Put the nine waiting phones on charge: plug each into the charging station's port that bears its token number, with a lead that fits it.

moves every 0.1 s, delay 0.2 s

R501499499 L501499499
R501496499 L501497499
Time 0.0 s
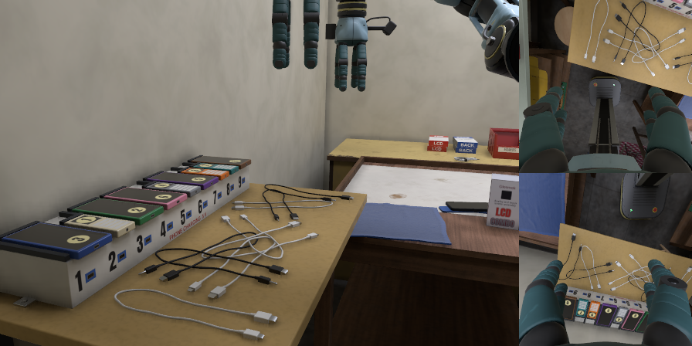C514 R549510493500600500491500400112t519434631i519566631m481566631r481434631e624463509 L513497402500600500510500600112t519566631i519434631m481434631r481566631e547457334

R501489499e499491500 L501490499e500491501
R502481499e499481500 L502481498e500482501
R502473498e499474500 L502473498e500475501
R502470498e499472499 L502470498e500474502
R501472498e499473500 L501472498e500475502
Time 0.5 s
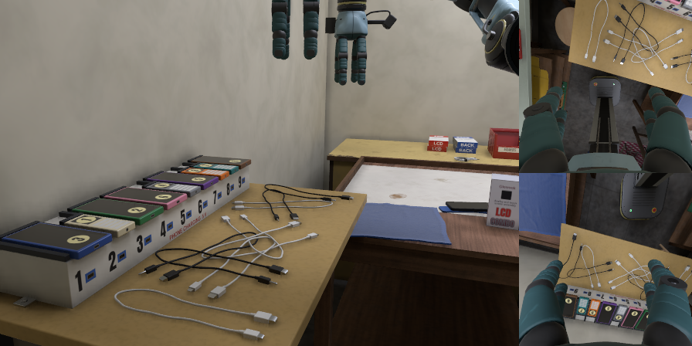C514 R549506493500600500491500400112t519434631i519566631m481566631r481434631e624460509 L513493402500600500510500600112t519566631i519434631m481434631r481566631e547454334

R501479499e499476501 L501479499e499477500
R501488499
L501496499
hold
hold
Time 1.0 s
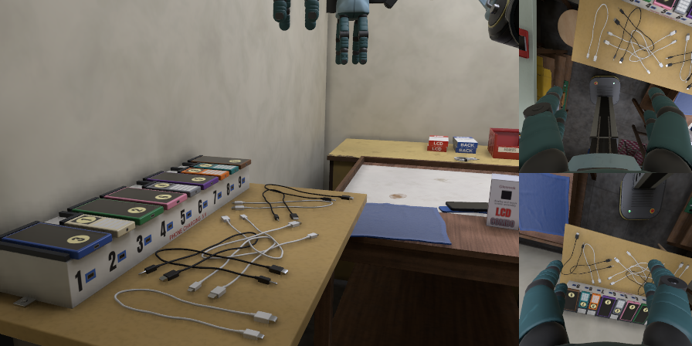C514 R549496493500600500491500400112t519434631i519566631m481566631r481434631e624449509 L514484402500600500510500600112t519566631i519434631m481434631r481566631e547443334

hold
hold
B503498497
B512493489
B523485479
B534478470
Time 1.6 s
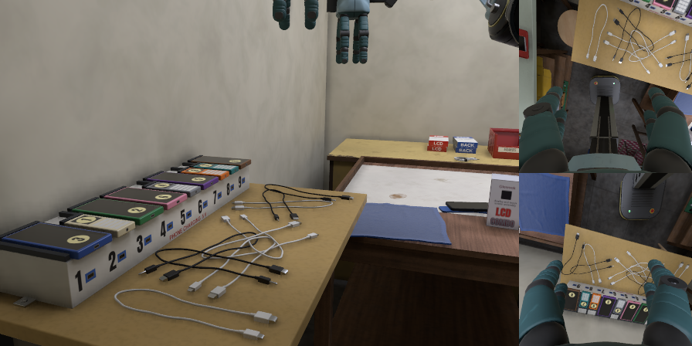C514 R550496494500600500489500401112t519434631i519566631m481566631r481434631e624449511 L513484403500600500511500599112t519566631i519434631m481434631r481566631e545443337

B542473462
B547469456
B550467454
B549467455
B546469457
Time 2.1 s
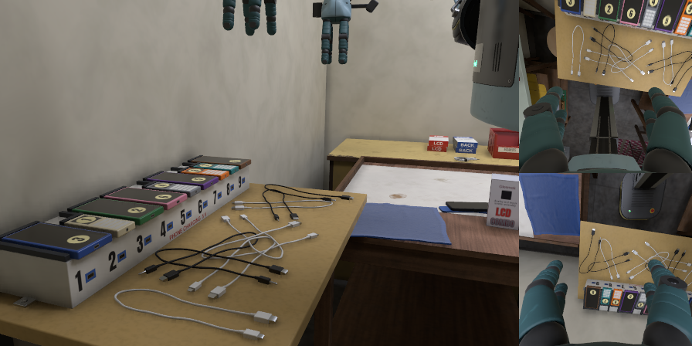C514 R544496519500600500477500403112t519434631i519566631m481566631r481434631e621449523 L496484433500600500523500597112t519566631i519434631m481434631r481566631e525443358

B540473463
B532479471
B521487481
B510494491
hold
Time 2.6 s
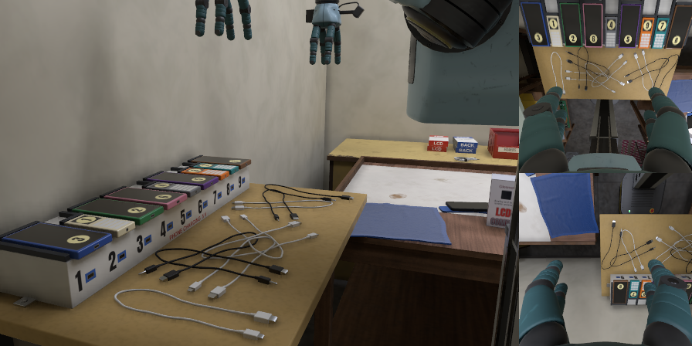C514 R544497546500600499465499407112t519434631i519566631m481566631r481434631e621449540 L485484468500600499536501593112t519566631i519434631m481434631r481566631e501443390

L503498494
hold
hold
hold
hold
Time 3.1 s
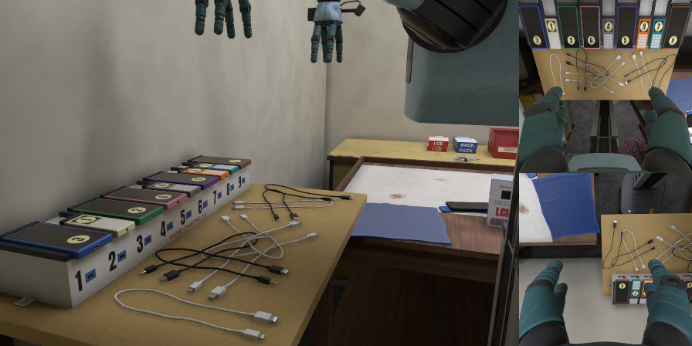C514 R545496546500600500464500407112t519434631i519566631m481566631r481434631e621449542 L485484468500600500537500593112t519566631i519434631m481434631r481566631e499443394

hold
hold
hold
hold
R500500500
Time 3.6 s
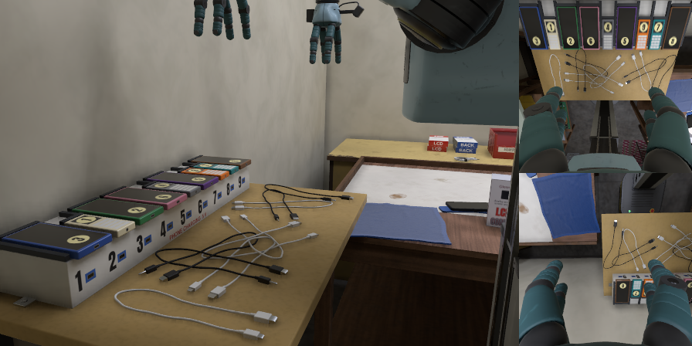C514 R544496547500600500464500407112t519434631i519566631m481566631r481434631e621449542 L485484469500600500536500593112t519566631i519434631m481434631r481566631e499443394

hold
hold
L504500500502501498500
L508501505506501496500
L513503513512502492500e496504495
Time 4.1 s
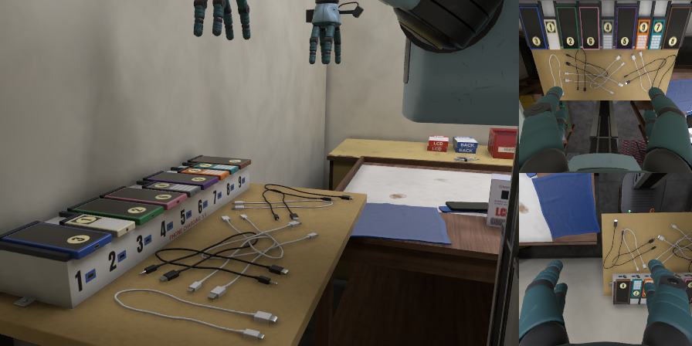C514 R544496547500600500464500407112t519434631i519566631m481566631r481434631e620449542 L485484469500600500536500593112t519566631i519434631m481434631r481566631e499443395

L519503520517503488500e494505492
L525500527523503483500e492507488
L531494532529502479500e490510485
L534485536534499474500e489512481
L534473538538496471500e488515478
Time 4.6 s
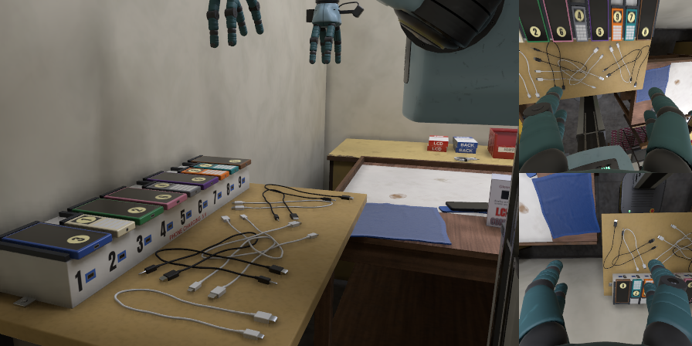C514 R544496547500600500464500407112t519434631i519566631m481566631r481434631e620449542 L492485478517596521538475589112t519566631i519434631m481434631r481566631e497445392

L529459537541491467500e487517475
L520447534543485464500e487520472
L504437527544478460500e487522469
L484432518542471458500e488525466
L460435507538464455500e490526465
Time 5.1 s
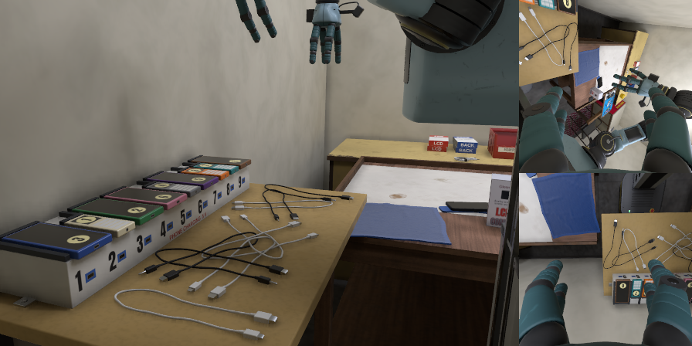C514 R544496547500600500464500407112t519434631i519566631m481566631r481434631e621449542 L506469495547555569504420561112t519566631i519434631m481434631r481566631e492450383

L438448493531458454500e492528464
L419470480523453452500e495528463
L412495468515450450500e497528466
L420517463506452445500e499523473
L437537460499455441500
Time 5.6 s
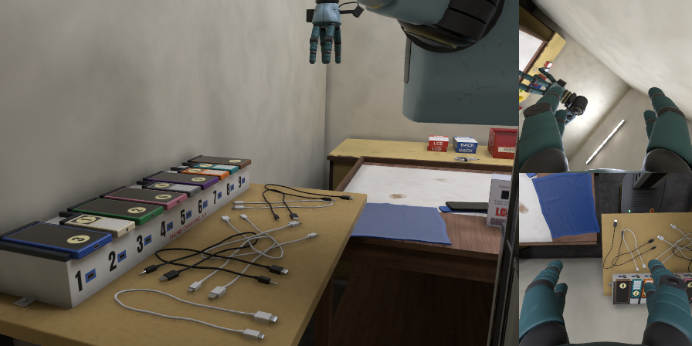C514 R544496547500600500464500407112t519434631i519566631m481566631r481434631e621449542 L483446497509492599431428500112t519566631i519434631m481434631r481566631e488460368

L456556456493458439500e501513484
L471575444489460438500e502517481
L486591429484462438500e503527476
L503599416479466441500e506532473
L523597410473471445500e508532473
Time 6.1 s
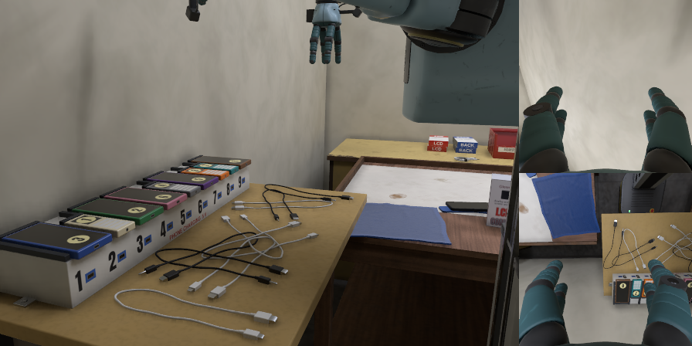C514 R544496547500600500464500407112t519434631i519566631m481566631r481434631e621449542 L458466478448520583415500447112t519566631i519434631m481434631r481566631e488468358

L540587410470477450500e510528474
L552573413468482456500e511522477
L557557418468487462500e511517481
L555542425470491468500e511514482
L550529434473494473500e509512487
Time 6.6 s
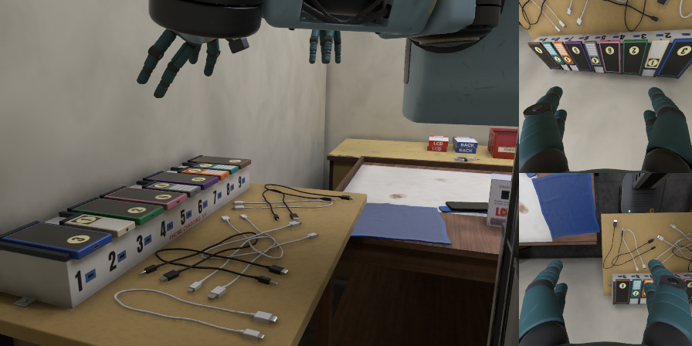C514 R544496547500600500464500407112t519434631i519566631m481566631r481434631e621449542 L469505440461582542453522414112t519566631i519434631m481434631r481566631e492481344

L542519444477497479500e508509489
L533512456481499484500e505508494
L523506469486499489500
L514503482491500493500
hold
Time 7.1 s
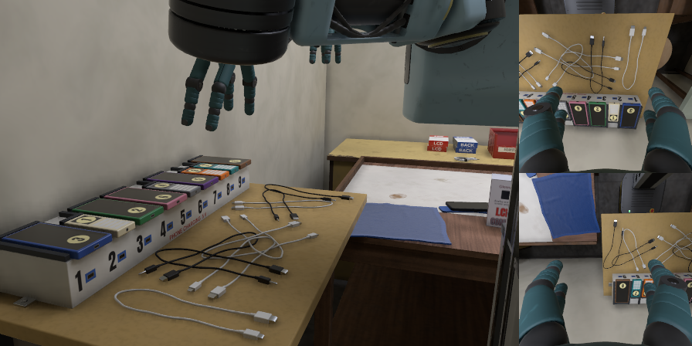C514 R544496547500600500464500407112t519434631i519566631m481566631r481434631e620449542 L488516413489599508464504407112t519566631i519434631m481434631r481566631e497486337

L503500497498500498500
hold
hold
hold
hold
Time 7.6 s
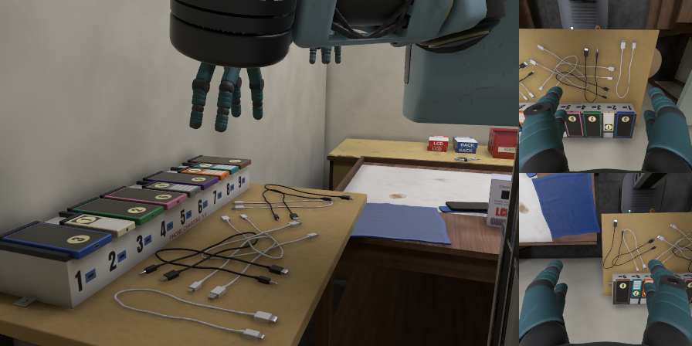C514 R544496547500600500464500407112t519434631i519566631m481566631r481434631e620449542 L490517410494600503464500407112t519566631i519434631m481434631r481566631e497486336

L501500498
hold
L502499498
hold
L501499499
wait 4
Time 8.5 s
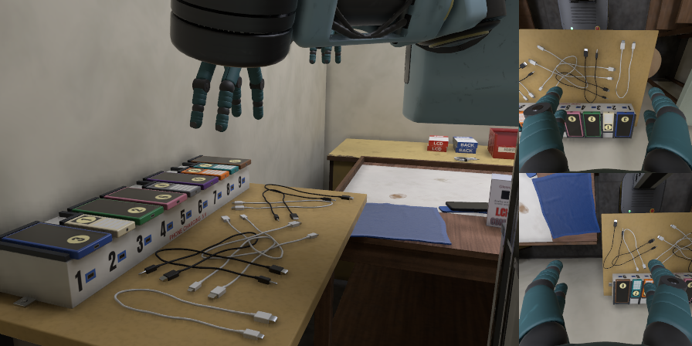C514 R544496547500600500464500407112t519434631i519566631m481566631r481434631e620449542 L491517410494600503464500407112t519566631i519434631m481434631r481566631e498486336

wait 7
R501500498
R499502494497498501500
R495507485492494504500e499505503
R489512474484490508500e501508504
R483515461477486512500e500512506
R477515448470483517500e499518509
R471511436463482523500e498523511
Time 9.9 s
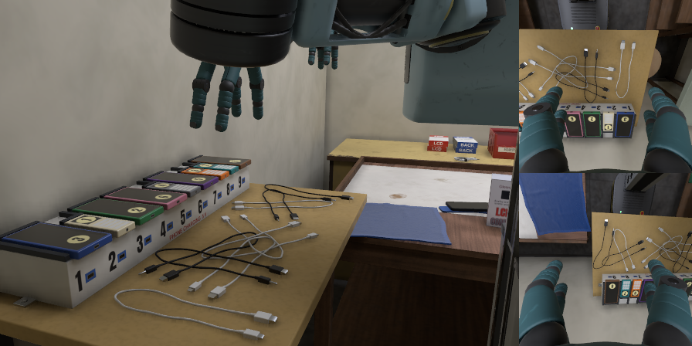C514 R541499541495599488471487405112t519434631i519566631m481566631r481434631e620451543 L491517410494600503464500407112t519566631i519434631m481434631r481566631e498486336

R466502427457484529500e498528512
R461489424452488534500e497533513
R456475428450496538500e495537513
R451463440449506539500e494539512
R444457460450518537500e491542511
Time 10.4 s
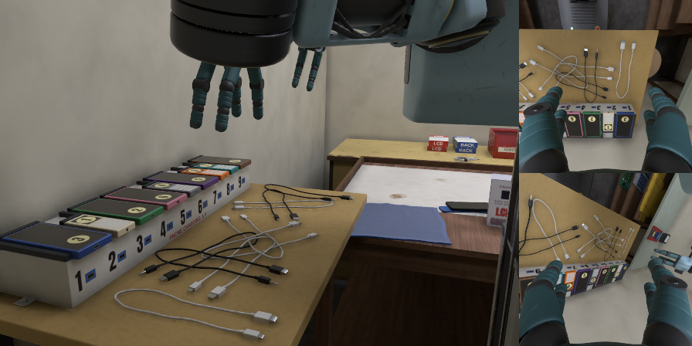C514 R526500511470569434509433426112t519434631i519566631m481566631r481434631e620460547 L491517410494600503464500407112t519566631i519434631m481434631r481566631e498486336

R438461484455531531500
R435475507463541520500
R436494523474545507500
R442515530485545493500
R452530529495540482500e477529503
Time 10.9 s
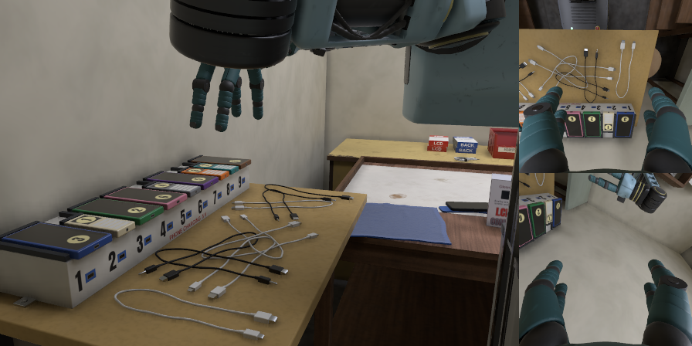C514 R500483501427497431532410470112t519434631i519566631m481566631r481434631e616478552 L491517410494600503464500407112t519566631i519434631m481434631r481566631e498486336

R465540522504534474500e475521503
R480548511511524466500e470517502
R497552499515514461500
R513550489518505459500
R528545481520496458500
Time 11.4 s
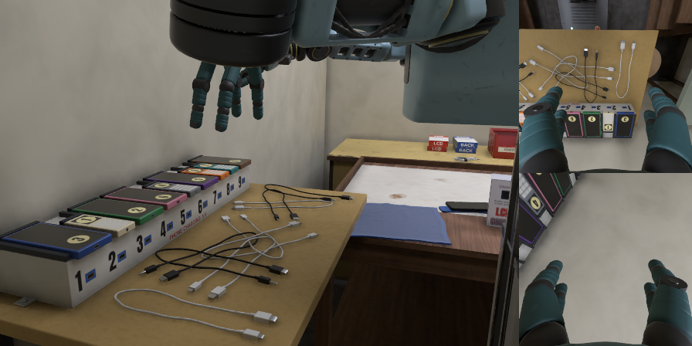C514 R482501512407528478481409464112t519434631i519566631m481566631r481434631e604491554 L491517410494600503464500407112t519566631i519434631m481434631r481566631e498486336

R540537478521489458500
R548528479522484460500e469497500
R554519482522480462500e469493499
R556511486522478465500e471491499
R555504491520477468500e473491498
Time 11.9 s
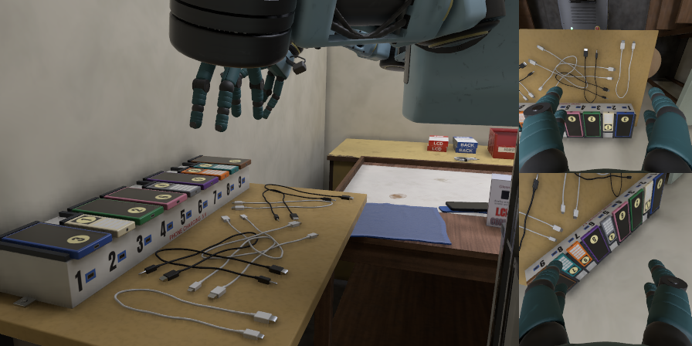C514 R496517505438577484446443439112t519434631i519566631m481566631r481434631e595493554 L491517410494600503464500407112t519566631i519434631m481434631r481566631e498486336

R551499496518478471500e475491497
R545495500516480475500e478492497
R538493503514483479500e481493497
R529493504511486484500e485494497
R520494503508490488500e488496498
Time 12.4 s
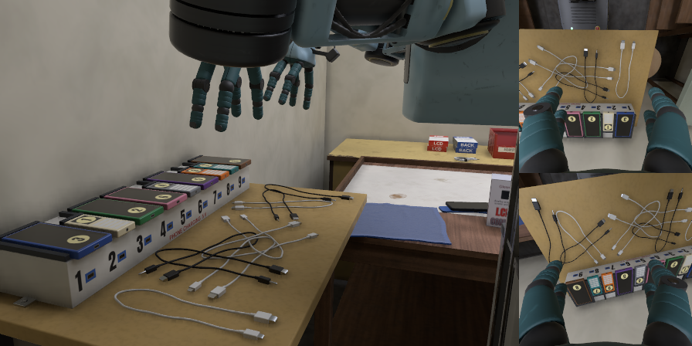C514 R519519502480598495454486412112t519434631i519566631m481566631r481434631e585488554 L491517410494600503464500407112t519566631i519434631m481434631r481566631e498486336

R512496502505494493500e492496498
hold
hold
hold
hold
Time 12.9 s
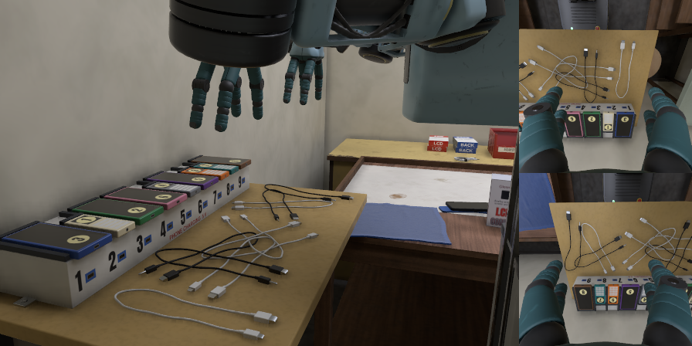C514 R526517504493600503464500407112t519434631i519566631m481566631r481434631e581486553 L490517410494600503464500407112t519566631i519434631m481434631r481566631e498486336

hold
hold
R502499499
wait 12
R497507496500504500500t500503500i500496500m500496500r500504500 L496502498t500497500i500504500m500504500r500496500
R491516491499508499500t500512500i500488500m500488500r500512500 L490505497t500488500i500512500m500512500r500488500
R480531484499516498500t500512500i500488500m500488500r500512500 L485507496t500488500i500512500m500512500r500488500
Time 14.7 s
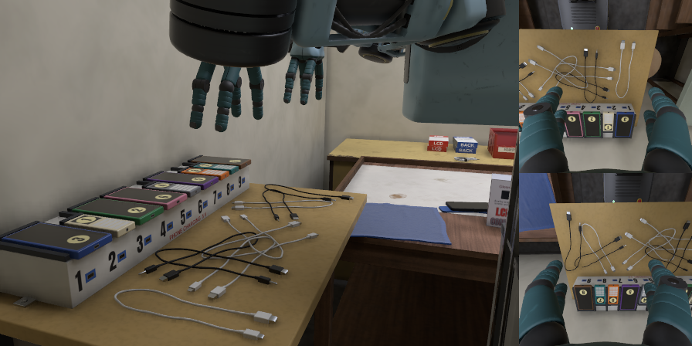C514 R526517503493600503464500407112t519434631i519566631m481566631r481434631e581486553 L490517410494600503464500407112t519566631i519434631m481434631r481566631e498486336

R471543477498523497500t500511500i500489500m500489500r500511500 L485507497t500489500i500511500m500511500r500489500
R464553472498528497500t500511500i500489500m500489500r500511500 L489504497t500489500i500511500m500511500r500489500
R462558469498530498500t500511497i500489498m500489498r500511498 Lt500489497i500511498m500511498r500489498
R461560469498531499500t500511492i500489494m500489494r500511494 Lt500489492i500511494m500511494r500489494
R461560469498531499500t500514485i500488487m500488487r500512487 Lt500486485i500512487m500512487r500488487
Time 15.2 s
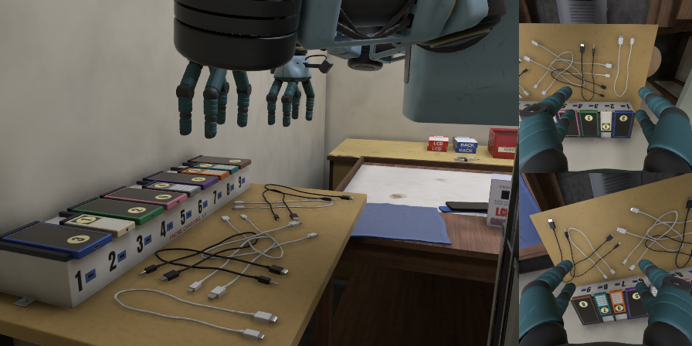C514 R517530497498600502442500418086t519449631i519552631m481552631r481448631e570493549 L485519409494600503464500407087t519551631i519448631m481448631r481552631e498487335

R461560471496530501500t500515484i500484483m500484483r500516483 Lt500485484i500516483m500516483r500484483
R462559473495527503500t500512487i500486485m500486485r500514485 Lt500488487i500514485m500514485r500486485
R466557478494520508500t500509491i500490489m500490489r500510489e490525479 Lt500491491i500511489m500511489r500490489
R470553483493513512500t500508495i500492493m500492493r500508493e499522486 Lt500492495i500508493m500508493r500492493
R478545489493507514500t500509498i500492496m500492496r500508496 Lt500491498i500508496m500508496r500492496
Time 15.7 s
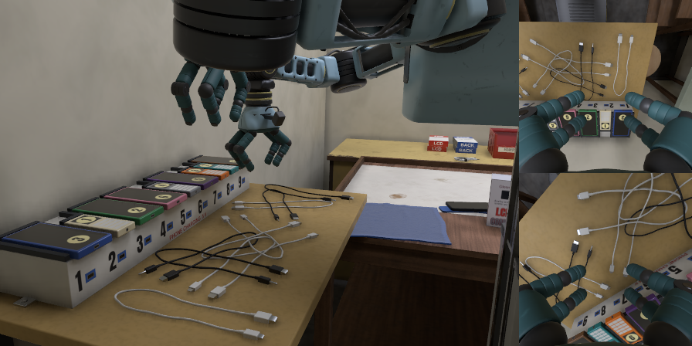C514 R499556484501600498413500451044t519471614i519531616m481531616r481469616e556506536 L485519409494600503464500407044t519529614i519469616m481469616r481531616e498487335

R485535493494503513500t500510499i500491498m500491498r500509498 Lt500490499i500509498m500509498r500491498
R492521497496501510500t500505500 L502500501t500495500i500506499m500506499
R496510499t500504500i500494500m500494500r500506500 Lt500496500i500505500m500505500r500494500
Rt500501499i500499499m500499499r500501499 Lt500499499i500502499m500502499r500498499
R500501500t500503498i500496497m500496497r500504497 Lt500496498i500506497m500506497r500495497
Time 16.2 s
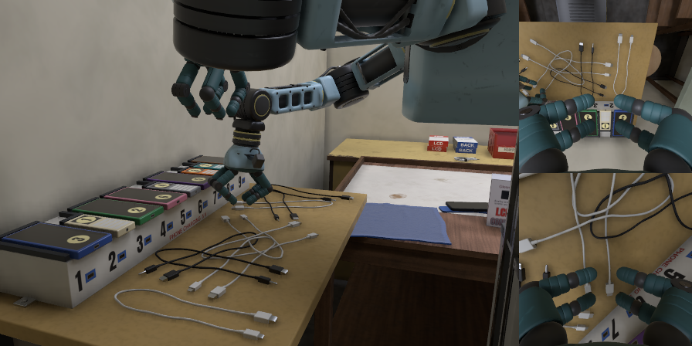C514 R489575479486598490409483463019t519484609i519519609m481519609r481481609e556514532 L485519409494600503464500407019t519516609i519481609m481481609r481519609e499487335

Rt500501500i500499500m500499500r500501500 Lt500499499i500502499m500502499r500498499
Rt500502499i500496498m500496498r500504498 Lt500497498i500505497m500505497r500494497
Rt500503498i500494497m500494497r500506497 Lt500501501i500500501m500500501r500500501
Rt500505497i500493496m500493496r500507496
Rt500498502i500501502m500501502r500499502 Li500499502m500499502r500502502
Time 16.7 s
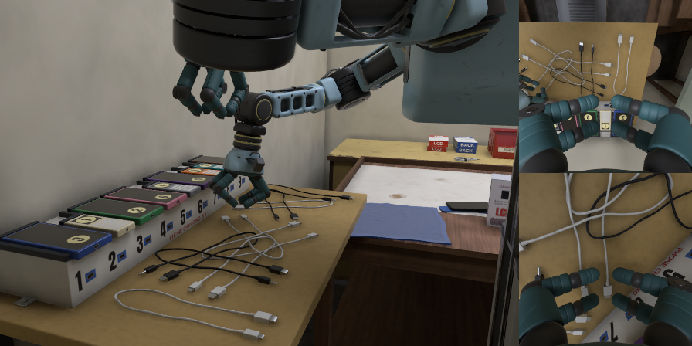C514 R488576479483598490409481463013t519486608i519515608m481515608r481485608e557514532 L485519409494600503464500407012t519513608i519486607m481486607r481514608e499487335

Lt500501501
L502499501
hold
hold
hold
